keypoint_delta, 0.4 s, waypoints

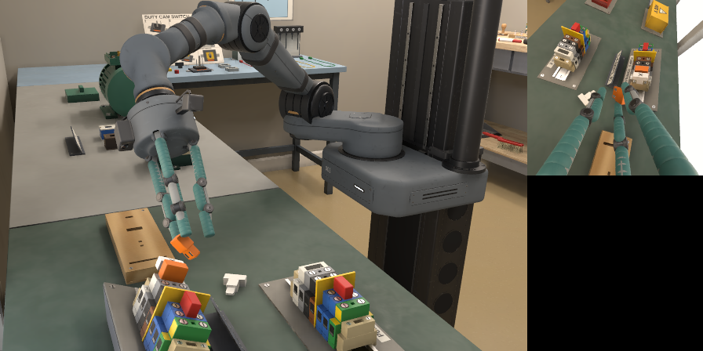R -102 331 671, 30 71 -64, -17 -62 -77, 37. Base. Camera 437, 0 35 94, 100 -1 0

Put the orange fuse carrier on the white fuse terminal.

R548493495486500498527514527 B500500500
